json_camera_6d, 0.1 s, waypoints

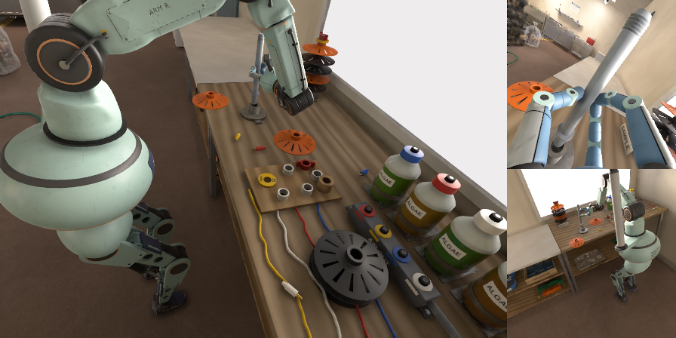R 22 -366 898, -43 -63 64, 90 -22 39, 13, tips 0 -20 145, 6 10 141, -5 10 141. Base. Camera 1324, 10 -73 -67
{"arm": {"position": [0.022, -0.366, 0.898], "rotation": [0.103, -0.741, -0.664, 0.896, -0.221, 0.385], "gripper": 0.013, "thumb": [0.000, -0.020, 0.145], "index": [0.006, 0.010, 0.141], "middle": [-0.005, 0.010, 0.141]}, "base": [0.000, 0.000, 0.000]}

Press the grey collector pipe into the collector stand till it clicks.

{"arm": {"position": [0.023, -0.364, 0.900], "rotation": [0.103, -0.741, -0.664, 0.896, -0.220, 0.385], "gripper": 0.016, "thumb": [0.000, 0.010, 0.127], "index": [-0.016, -0.009, 0.120], "middle": [0.017, -0.010, 0.119]}, "base": [0.000, 0.000, 0.001]}
